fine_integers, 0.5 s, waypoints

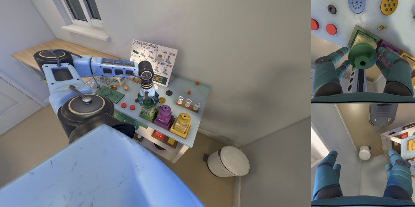R 343 -335 413, 0 0 -100, 0 100 0, 112, tips 19 -66 131, 19 66 131, -19 66 131, -19 -66 131. L 335 380 140, 0 0 -100, 72 -69 0, 66, tips 19 41 131, 19 -41 131, -19 -41 131, -19 41 131. Base. Head 48 52. Camera 102 56 633, 41 46 -79, 74 -67 0
34268,-33489,41298,-10,31401,-12,11170,1857,-6591,13113,1857,6574,13120,-1857,6573,13120,-1857,-6576,13119,33493,37982,14017,28872,12313,12,6570,1902,4105,13130,1857,-4085,13080,-1857,-4060,13083,-1857,4072,13073,0,0,0,8373,9066

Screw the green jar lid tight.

34267,-33480,41303,-10,31403,-1,11170,1857,-6583,13116,1857,6567,13123,-1857,6567,13123,-1857,-6567,13123,33485,37987,14004,17246,26239,-1,6584,1899,4099,13135,1857,-4110,13077,-1857,-4097,13082,-1857,4168,13073,3,-5,0,8363,9066
